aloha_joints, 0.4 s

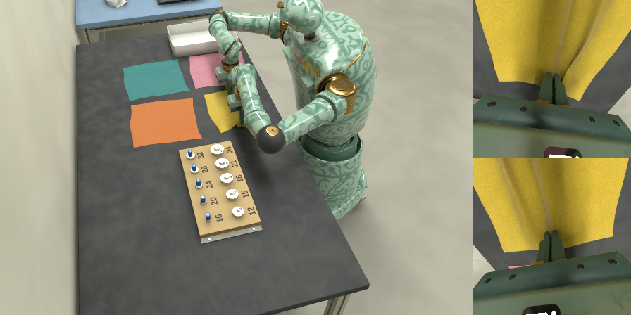R joints 109 34 -82 125 -129 120 -40, 447 -106 13, 0 0 -100, 100 1 0, 2. L joints 107 29 -80 123 134 -123 48, 444 81 14, 0 0 -100, -100 -2 0, 3. Torso joints 118. Base. Camera 782 1254 1078, -18 -67 -72, -97 26 0
[1.862, 0.500, -1.390, 2.148, 2.336, -2.148, 0.838, 0.03, 1.896, 0.594, -1.423, 2.185, -2.244, 2.090, -0.704, 0.02, 0.118, 0.000, 0.000, 0.000]

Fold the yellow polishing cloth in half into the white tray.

[1.871, 0.501, -1.389, 2.148, 2.344, -2.147, 0.837, 0.05, 1.902, 0.593, -1.420, 2.183, -2.238, 2.092, -0.707, 0.04, 0.118, 0.000, 0.000, 0.000]
